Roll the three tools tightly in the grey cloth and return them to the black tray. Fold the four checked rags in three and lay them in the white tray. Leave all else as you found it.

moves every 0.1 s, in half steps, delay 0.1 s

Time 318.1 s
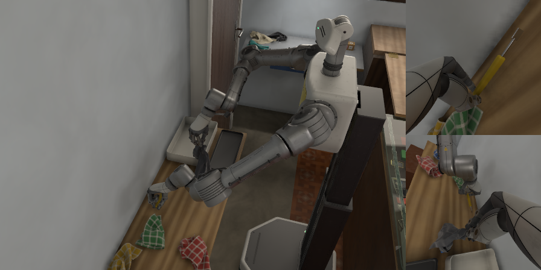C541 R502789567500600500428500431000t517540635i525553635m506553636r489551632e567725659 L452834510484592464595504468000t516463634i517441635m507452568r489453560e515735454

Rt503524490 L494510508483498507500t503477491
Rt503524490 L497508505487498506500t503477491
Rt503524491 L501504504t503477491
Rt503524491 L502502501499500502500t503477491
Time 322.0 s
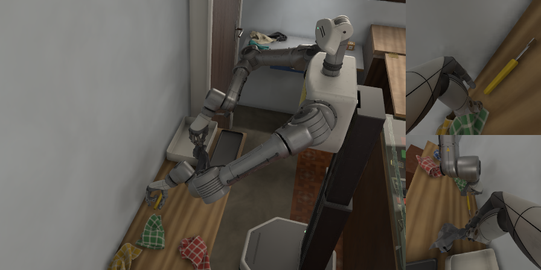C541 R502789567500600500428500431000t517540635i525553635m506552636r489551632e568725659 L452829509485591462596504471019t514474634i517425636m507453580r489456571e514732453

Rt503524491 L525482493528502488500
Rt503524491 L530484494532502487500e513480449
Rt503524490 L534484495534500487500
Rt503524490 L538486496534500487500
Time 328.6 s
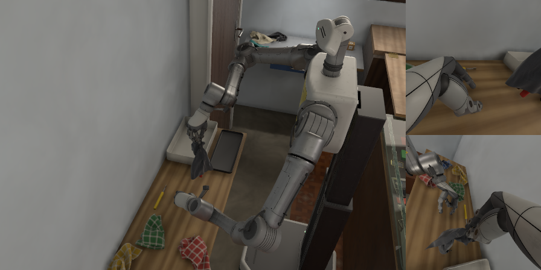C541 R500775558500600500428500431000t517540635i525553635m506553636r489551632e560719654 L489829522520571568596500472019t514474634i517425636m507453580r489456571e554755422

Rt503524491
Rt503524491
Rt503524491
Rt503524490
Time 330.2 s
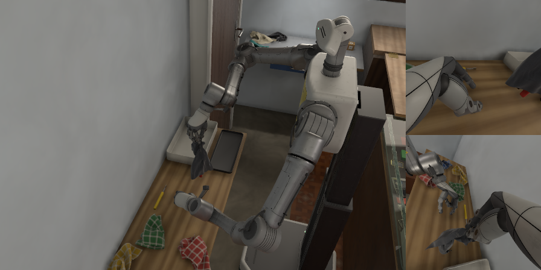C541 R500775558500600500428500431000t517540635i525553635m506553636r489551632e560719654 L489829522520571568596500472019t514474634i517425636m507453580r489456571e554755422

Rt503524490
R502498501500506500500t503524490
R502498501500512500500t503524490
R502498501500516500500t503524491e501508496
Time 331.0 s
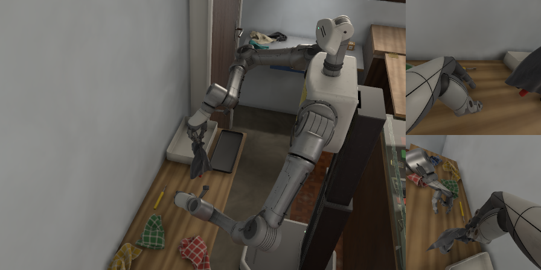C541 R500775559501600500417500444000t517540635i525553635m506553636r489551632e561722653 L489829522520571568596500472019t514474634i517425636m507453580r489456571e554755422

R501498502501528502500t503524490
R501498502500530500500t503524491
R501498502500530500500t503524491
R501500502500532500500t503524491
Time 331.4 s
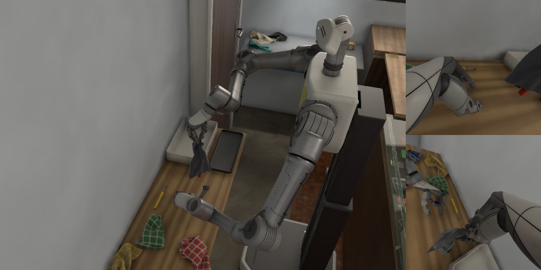C541 R499775559500600499406500465000t517540635i525553635m506553636r489551632e561728649 L489829522520571568596500472019t514474634i517425636m507453580r489456571e554755422

R500498500502534501500t503524491
R501498502502536501500t503524490e487514473
R501498502500536500500t503524490
R501498502500536500500t503524491
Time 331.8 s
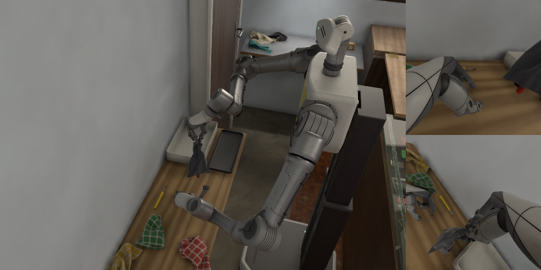C541 R499775559500600500401500487000t517540635i525553635m506553636r489551632e559732645 L489829522520571568596500472019t514474634i517425636m507453580r489456571e554755422

R500498500502538499500t503524491
R500498500502538499500t503524491
R501498502502538501500t503524491
R501498502502538501500t503524491
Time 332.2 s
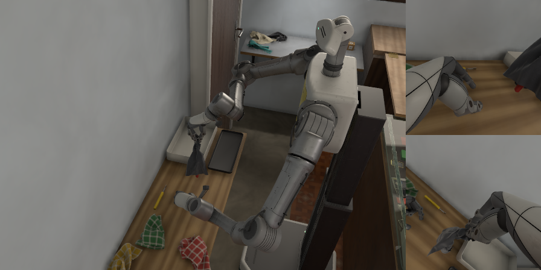C541 R498775559500600499401501516000t517540635i525553635m506553636r489551632e557736638 L489829522520571568596500472019t514474634i517425636m507453580r489456571e554755422

R500498500500536500500t503524490e488512462
R501498502500536500500t503524490
R501498502502536499500t503524490
R501500502502536499500t503524491
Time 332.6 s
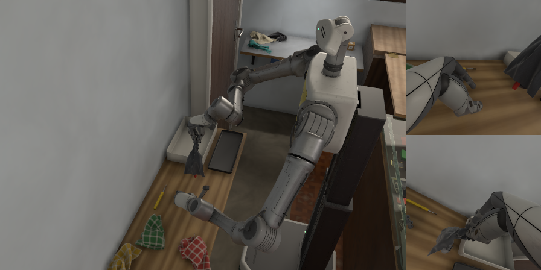C541 R498775559500600499410500543000t517540635i525553635m506553636r489551632e555740630 L489829522520571568596500472019t514474634i517425636m507453580r489456571e554755422

R500498500502534499500t503524491e490506461
R500498500502532499500t503524491e470464481
R500498500500532500500t503524491e453426496
R499496502500532500500t503524491e453420496
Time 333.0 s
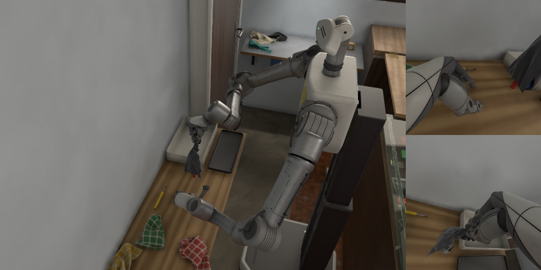C541 R497775559500600500424500565000t517541635i525553635m506553636r489551632e552739623 L489829522520571568596500472019t514474634i517425636m507453580r489456571e554755422

R499496504500530500500t503524491e462432489
R501496504500526500500t503524490e472446487
R501496502500524500500t503524490e476452486
R501496502500522500500t503524491e479462483
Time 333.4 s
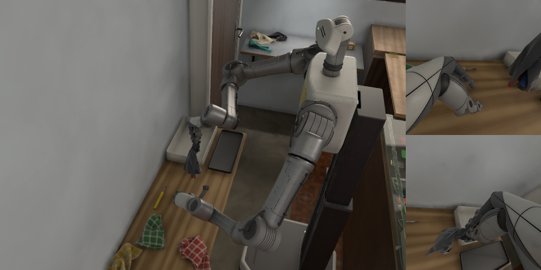C541 R497775560499600500441500580000t517541635i525553635m506553636r489551632e544725622 L489829522520571568596500472019t514474634i517425636m507453580r489456571e554755422

R501496502499520498500t503524491e485472483
R502498501499518498500t503524491e488476485
R502498501500516500500t503524491e490480486
R502498501500512500500t503524490
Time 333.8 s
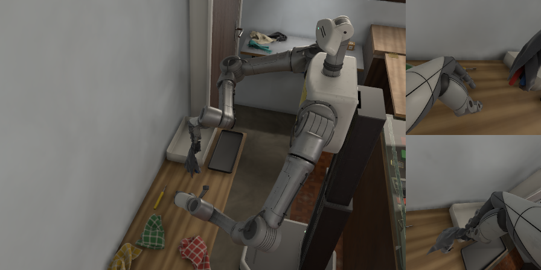C541 R496775560500600500454500589000t517541635i525553635m506553636r489551632e540718619 L489829522520571568596500472019t514474634i517425636m507453580r489456571e554755422

R502496501500508500500t503524490e493488489
Rt503524491
Rt503524491
Rt503524491
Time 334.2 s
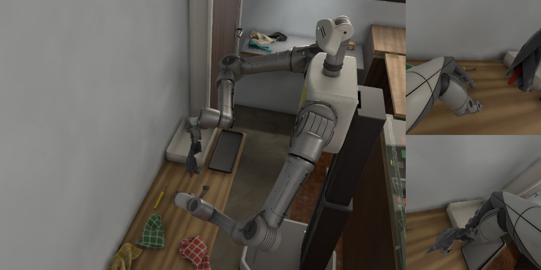C541 R496775560500600500460500592000t517541635i525553635m506553636r489551632e539715617 L489829522520571568596500472019t514474634i517425636m507453580r489456571e554755422

Rt503524491
Rt503524490
Rt503524490
Rt503524490
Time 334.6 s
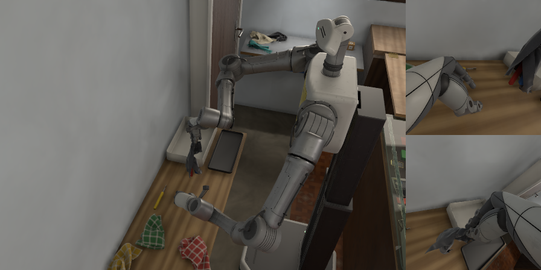C541 R496775560500600500460500592000t517541635i525553635m506553637r489551632e539715617 L489829522520571568596500472019t514474634i517425636m507453580r489456571e554755422

Rt503524491
Rt503524491
Rt503524491
Rt503524491
Rt503524490
Rt503524490
Rt503524491
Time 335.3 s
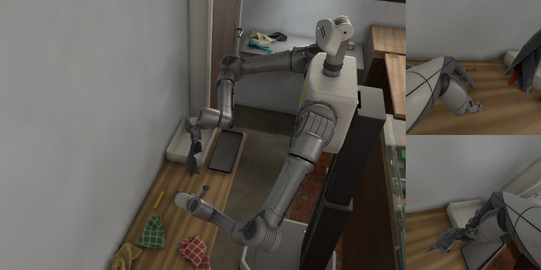C541 R496775560500600500460500592000t517541635i525553635m506553637r489551632e539716617 L489829522520571568596500472019t514474634i517425636m507453580r489456571e554755422

Rt503524491
Rt503524491
Rt503524490
Rt503524490
Rt503524491
Rt503524491
Rt503524491
Rt503524490
Rt503524490
Rt503524491
Rt503524491
Rt503524491
Rt503524491 L502498508504500499500
Rt503524490 L499502521510500497500
Rt503524490 L498504533515500496500
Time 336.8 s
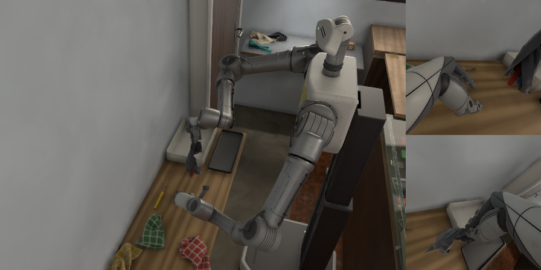C541 R496775560500600500460500592000t517541635i525553635m506553637r489551632e539716618 L489829523521569569596499472019t514474634i517425636m507453580r489456571e554756422

Rt503524491 L499504544520500497500
Rt503524491 L501506549521500494500
Rt503524491 L501506551523500494500
Rt503524491 L501504551521500494500
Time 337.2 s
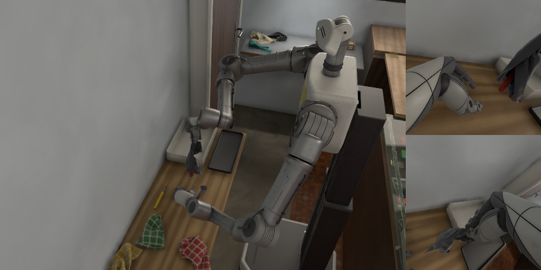C541 R496775560500600500460500592000t517541635i525553635m506553637r489551632e539716618 L489830533524557579596500471019t514474634i517425636m507453580r489456571e555762430

Rt503524490 L503504549515498496500
Rt503524490 L506502546512498497500
Rt503524491 L509500541508500498500
Rt503524491 L511498541506500498500
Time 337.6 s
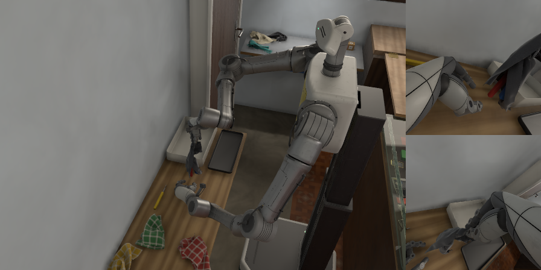C541 R496775560500600500460500592000t517541635i525553635m506553637r489551632e539716617 L489831544525546585596500472019t514474634i517425636m507453580r489456571e556768439

Rt503524491 L512500538504500499500
Rt503524491 L512500536502500499500
Rt503524490 L509498535502500499500
Rt503524490 L508496529502500499500
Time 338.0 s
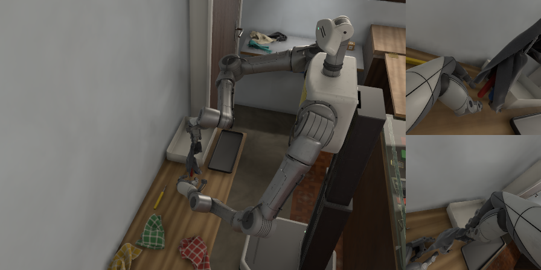C541 R496775560500600500460500592000t517541635i525553635m506553637r489551632e539716617 L491831552526543586596500471019t514474634i517425636m507453580r489456571e556772445

Rt503524491 L508498523
Rt503524491 L506498513
Rt503524491
Rt503524490
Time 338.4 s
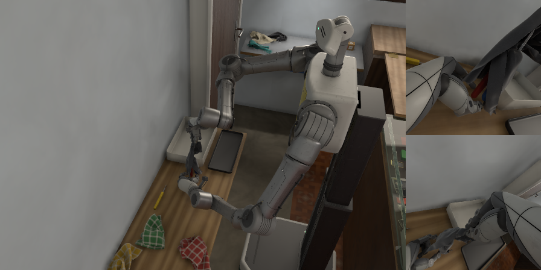C541 R496775560500600500460500592000t517541635i525553635m506553637r489551632e539716617 L492831556526543587596500471019t514474634i517425636m507453580r489456571e557773448

Rt503524490 L502498501
Rt503524491
Rt503524491
Rt503524491
Rt503524491 L503498503
Rt503524490
Rt503524490
Rt503524490
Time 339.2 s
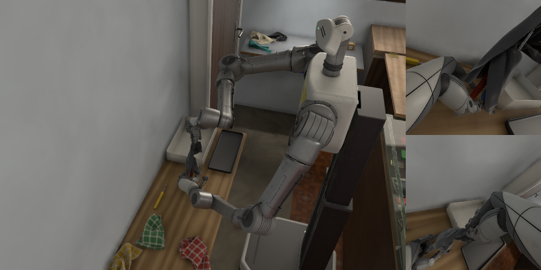C541 R496775560500600500460500592000t517541635i525553635m506553637r489551632e539716617 L492831556526543587596500471019t514474634i517425636m507453580r489456571e557773448

Rt503524491
Rt503524491 Lt501497500i500503500
Rt503524491 Lt501493500i500507500
Rt503524491
Rt503524491 Lt501495500i500507500
Rt503524490 Lt501495500i501507500
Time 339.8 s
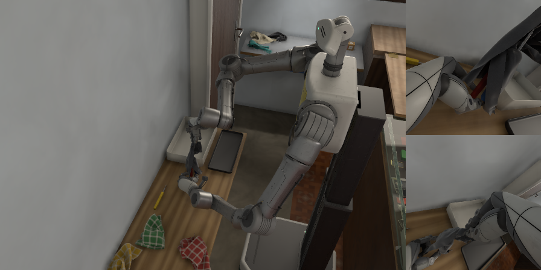C541 R496775560500600500460500592000t517541635i525553635m506553637r489551632e539716617 L492831556526543587596499471010t515468634i517431636m507453580r489456571e557773448

Rt503524490 Li501507500
Rt503524490 Lt501495500i501507500
Rt503524491 Lt501495500i501507500
Rt503524491 Lt500497499i500505498
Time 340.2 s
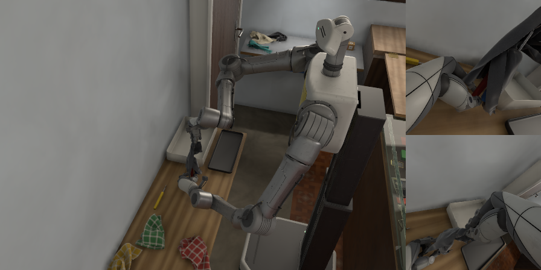C541 R496775560500600500460500592000t517541635i525553635m506553637r489551632e539716617 L492831556526543587596500471002t516464635i518438637m507453580r489456571e557773448

Rt503524491 Lt501488496i502513494m500500498r500500498
Rt503524491 Lt502480492i503520491m500500496r500500497
Rt503524490 Lt502476491i504522490r500500497
Rt503524490 Lt502477491i504523490m500500497r500500497
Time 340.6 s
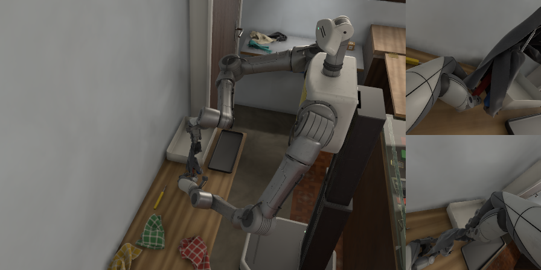C541 R496775560500600500460500592000t517541635i525553635m506553637r489551632e539716617 L492831556526543587596499471000t516463634i517440635m507453577r489456569e557773448

Rt503524491 Lt502478492m500500497r500500497
Rt503524491 Lt502478492m500500497r500500497
Rt503524491 Lt502478492m500500497r500499497
Rt503524491 Lt502477492m500500497r500499497
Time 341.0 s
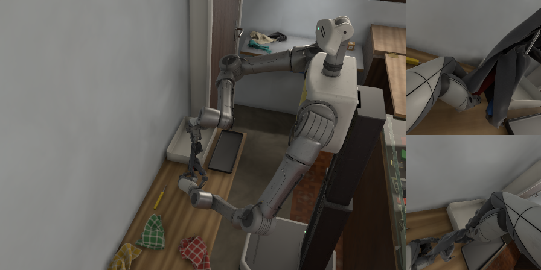C541 R496775560500600500460500592000t517541635i525553635m506553637r489551632e539716617 L492831556526543587596499471000t516463634i520441636m507453573r489456565e557773448

Rt503524490 Lt502477491m500500497r500499497
Rt503524490 Lt502477491m500500497r500499497
Rt503524490 L502498499t502477491i502524489m500499497
Rt503524491 L500498494499500502500t502477491r500499499
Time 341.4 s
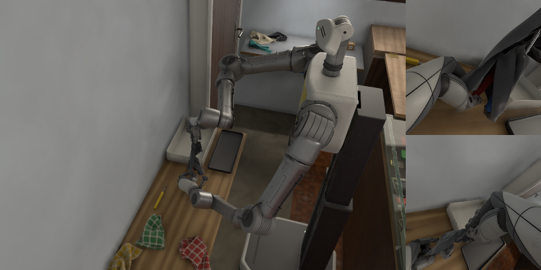C541 R496775560500600500460500592000t517541635i525553635m506553637r489551632e539716617 L492831556526543587596499471000t516462634i520441636m507453569r489455561e557773448

Rt503524491 L499498490495500503500t502477491r500499499
Rt503524491 L496498486492500502500t502477491
Rt503524491 L495498483490500503500t502477491
Rt503524490 L494498479488500503500t502477491
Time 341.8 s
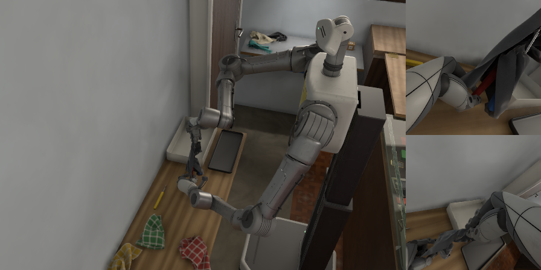C541 R496775560500600500460500592000t517541635i525553635m506553637r489551632e539716617 L491831553525547585596500472000t516462634i519441636m507452568r489454560e556772446

Rt503524490 L494498479488500503500t502477491
Rt503524491 L494498477488500503500t502477491
Rt503524491 L494500477486500504500t502477491
Rt503524491 L493498475487500506500t502477491
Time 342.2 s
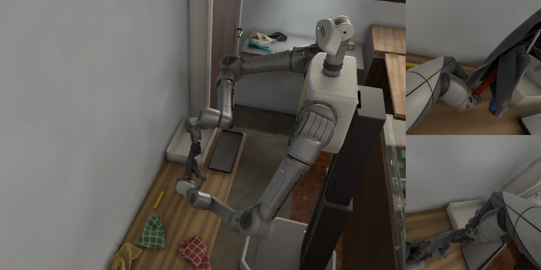C541 R496775560500600500460500592000t517541635i525553635m506553637r489551632e539716617 L489832548524555580596500472000t516462634i519441636m507452568r489454560e554769442

Rt503524491 L493498473487500506500t502477491
Rt503524490 L493500473485500504500t502477491
Rt503524490 L491500473485500504500t502477492
Rt503524490 L491498473485500504500t502477491
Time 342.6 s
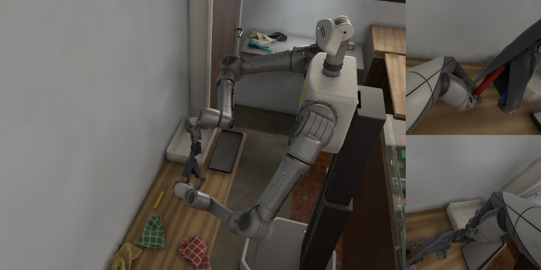C541 R496775560500600500460500592000t517541635i525553635m506553637r489551632e539716617 L487832542522564574596500472000t516462634i519441636m507452568r489454560e552765437

Rt503524491 L493498475485500504500t502477491
Rt503524491 L493500473485500504500t502477491
Rt503524491 L491498475486502504500t502477491
Rt503524491 L492498477486502504500t502477491
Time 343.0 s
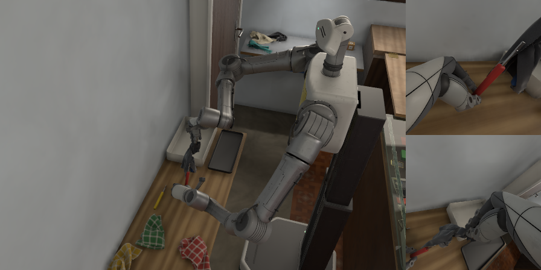C541 R496775560500600500460500592000t517541635i525553635m506553637r489551632e539716617 L484833535519572566596500472000t516463634i519441636m507452568r489454560e549761433

Rt503524490 L494498479488500503500t502477491e479478491
Rt503524490 L495498481489500505500t502477491e481480492
Rt503524490 L495498483491500504500t502477492
Rt503524491 L498500484490500503500t502477492
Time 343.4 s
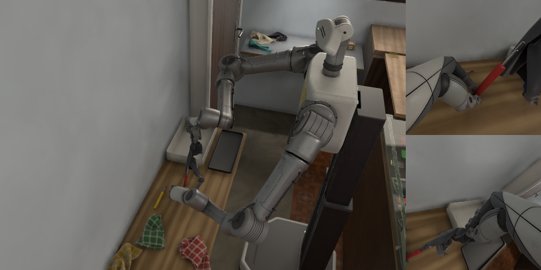C541 R496775560500600500460500592000t517541635i525553635m506553637r489551632e539716618 L482833530517579559596500472000t516463634i519441636m507452568r489454560e546756431

Rt503524491 L499500488492500502500t502477491
Rt503524491 L498498492494500502500t503476491i503523490
Rt503524491 L499496496t503476491
Rt503524490 Lt502476491
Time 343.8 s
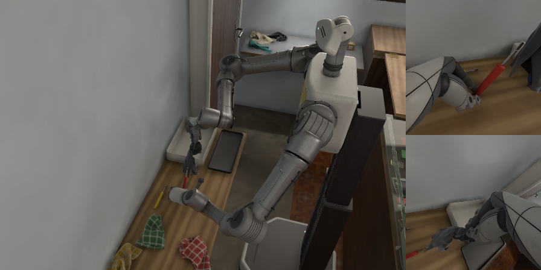C541 R496775560500600500460500592000t517541635i525553635m506553637r489551632e539716618 L481834528516582555596500472000t516463634i518441636m507452568r489454560e544754429

Rt503524490 L502498499t502477491
Rt503524490 Lt502476491
Rt503524491 Lt502476491
Rt503524491 Lt502476491
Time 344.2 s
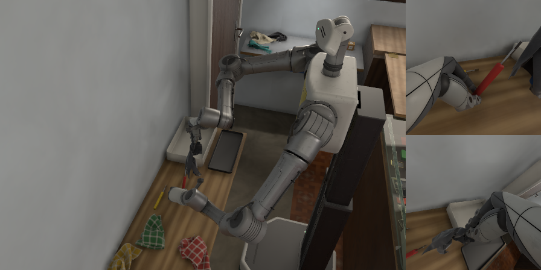C541 R496775560500600500460500592000t517541635i525553635m506553636r489551632e539716618 L481834527516582555596500472000t516463634i517441636m507452568r489454560e544753429

Rt503524491 Lt502476491
Rt503524490 L501496498496500501500t502476491
Rt503524490 L495494489489500505500t502476491
Rt503524490 L487490481483500507500t502476491
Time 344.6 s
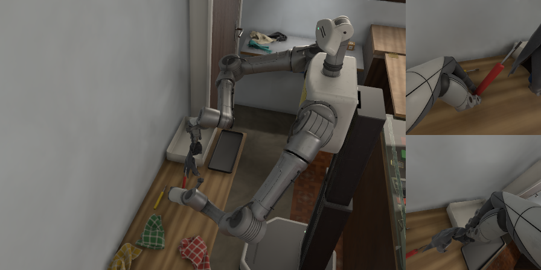C541 R496775560500600500460500592000t517541635i525553635m506553636r489551632e539716618 L481833527516583554596500472000t516463634i517441636m507452568r489454560e543753429

Rt503524491 L483488475479500508500t502476491
Rt503524491 L480488472473500509500t501477491
Rt503524491 L478488471470500512500t501477491
Rt503524491 L476488471470500512500t501476491
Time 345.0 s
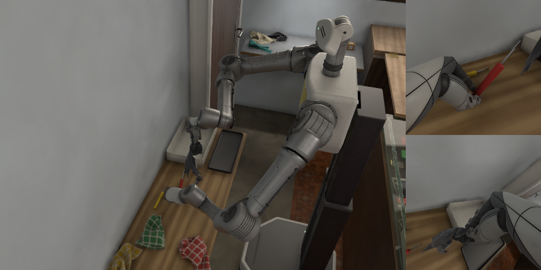C541 R496775560500600500460500592000t517541635i525553635m506553636r489551632e539716618 L476832520509592539596502472000t516463634i517441636m507452568r489454560e537746427

Rt503524490 L476490473470498512500t501476491
Rt503524490 L476492473468498513500t501477491
Rt503524490 L477492477468498513500t501477491e462472522
Rt503524491 L479494485470498510500t501477491e464478528
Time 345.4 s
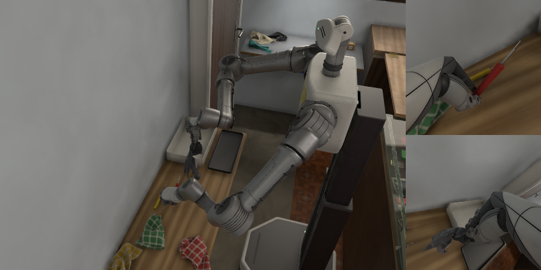C541 R496775560500600500460500592000t517541635i525553635m506553636r489551632e539716618 L470831513500599517596505472000t516463634i517441636m507452568r489454560e531740429

Rt503524491 L480498489470498510500t501477491e471490530
Rt503524491 L481502491470498512500t501477491e476500533
Rt503524490 L480502493471498514500t501477491e477504539
Rt503524490 L482504494470498512500t500477491
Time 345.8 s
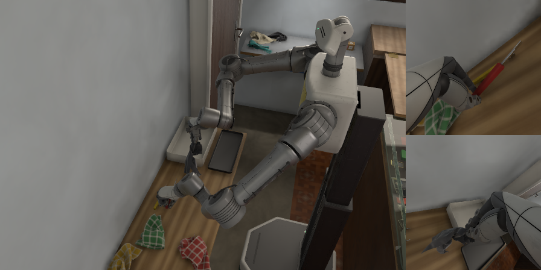C541 R496775560500600500460500592000t517541635i525553635m506553636r489551632e539716618 L465831509491599495596507473000t516463634i517441636m507452568r489454560e525737434

Rt503524490 L482506494470498512500t500477491
Rt503524491 L485508500472498512500t500477491
Rt503524491 L488508501476496511500t500476491
Rt503524491 L492510502479496508500t500477491
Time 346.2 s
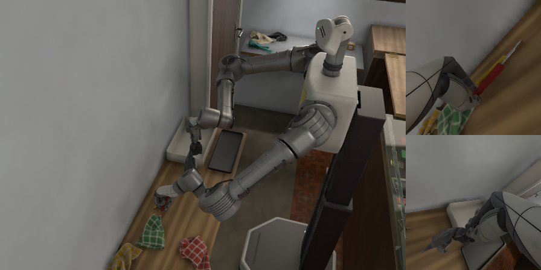C541 R496775560500600500460500592000t517541635i525553635m506553636r489551632e539715618 L460833507482595474596510472000t516463634i517441636m507452568r489454560e522739442

Rt503524490 L495510505481498507500t500477491
Rt503524490 L500510506483498505500t500477491
Rt503524490 L501508504486498504500t500477491
Rt503524491 L501504504490500503500t500477491
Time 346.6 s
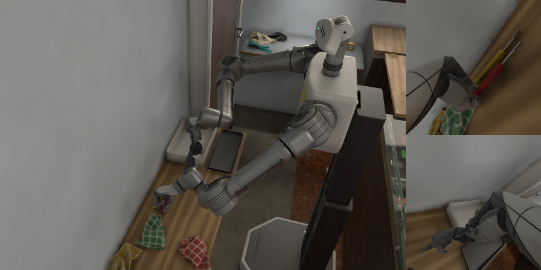C541 R496775560500600500460500592000t517541635i525553635m506553636r489551632e539715617 L458836507479590461596510473000t516463634i517441636m507452568r489454560e521742450

Rt503524491 Lt500477491
Rt503524491 L502498501t500476491
Rt503524490 Lt499477491
Rt503524490 Lt499477491i504524489
Rt503524490 Lt499477491
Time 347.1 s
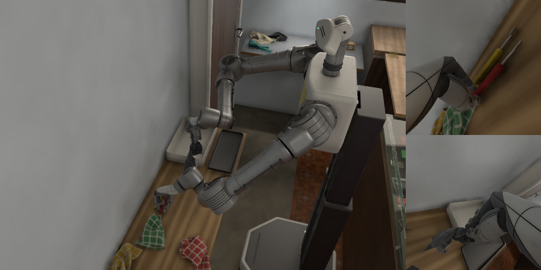C541 R496775560500600500460500592000t517541635i525553635m506553636r489551632e539715617 L458836507479589459596510472000t516463634i517441636m507452568r489454560e521743452

Rt503524491 Lt499479492i503521490
Rt503524491 L502498501t499490497i500510496
Rt503524491 Lt500501500i498500500
Rt503524490 Li497499500
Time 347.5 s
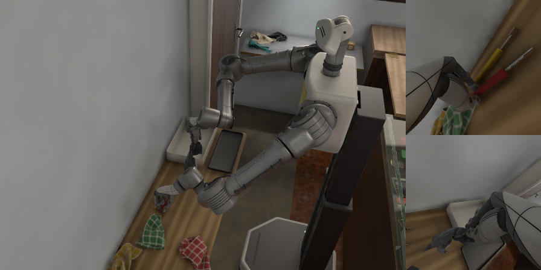C541 R496775560500600500460500592000t517541635i525553635m506553636r489551632e539715617 L458836507479589459596510473001t516463634i521441636m507452568r489454560e521743452

Rt503524490 L502498501i499499500
Rt503524490 Lt500500499
Rt503524491 Lt500501500i499498500
Rt503524491 Lt499504500i498494499m500500502r500501502
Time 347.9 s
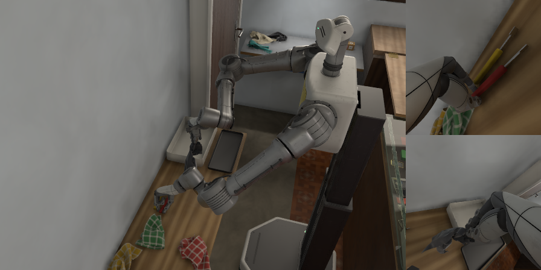C541 R496775560500600500460500592000t517541635i525553635m506553636r489551632e539715617 L458836507479589459596510473004t516465634i518439636m507452568r489454560e521744452

Rt503524491 Li498493499r500501505
Rt503524490 Lt500501500i499495500m500501507r500503507
Rt503524490 Lt500499500i500498500m500501504r500502507
Rt503524490 Lt500497500m499501507r500501506
